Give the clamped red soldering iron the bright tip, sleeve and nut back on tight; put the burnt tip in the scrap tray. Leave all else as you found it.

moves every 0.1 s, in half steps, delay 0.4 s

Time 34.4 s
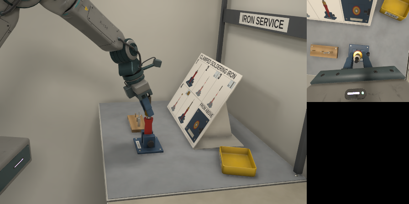C519 R499592487535592517544499410026e426492425

R501500498499500502500
hold
hold
R500498500500500500510
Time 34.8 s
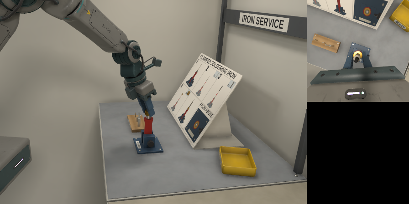C519 R499592487532592523559500420026e429494417

R500498500500500500508
R500498500
R500488500497504501500
R500476500495508507500
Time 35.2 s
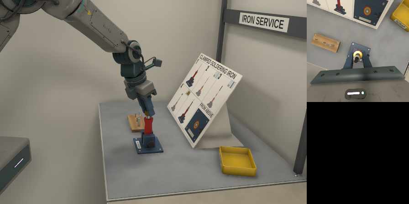C519 R499592487531592523560500420031e430494417

R498470499489522519500
R499474496481534534500
R501476498479540539500
R498480499482538538500
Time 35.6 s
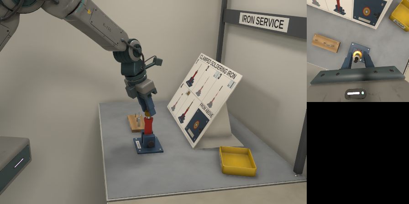C519 R499591487531593522558500419034e429494417

R496484501487528529500
R496490499493518519500
R498496499497510509500
hold
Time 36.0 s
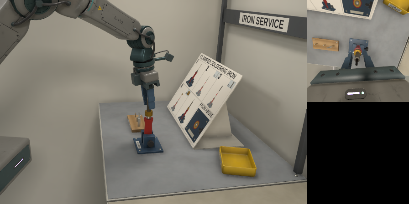C519 R499585487512599505538500407034e433497423

R500500500
hold
hold
hold
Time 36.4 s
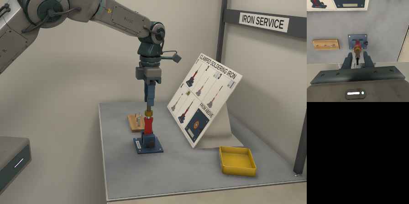C519 R498583487500600500526500403034e438502427

R500500500500500500466
hold
hold
hold
R500498500
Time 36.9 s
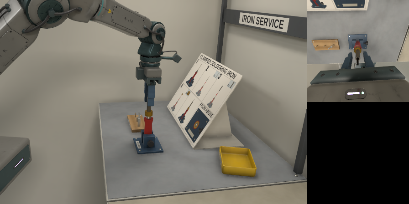C519 R499583487500600500526500403034e438502427

R501490498
R501478498
R500460500
R500444500
R500426500
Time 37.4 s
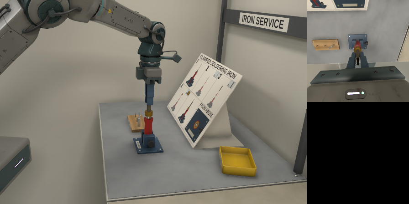C519 R499583487500600500526500403013e438502427

R500412500
R501408498
R499412502
R492428521500496500500
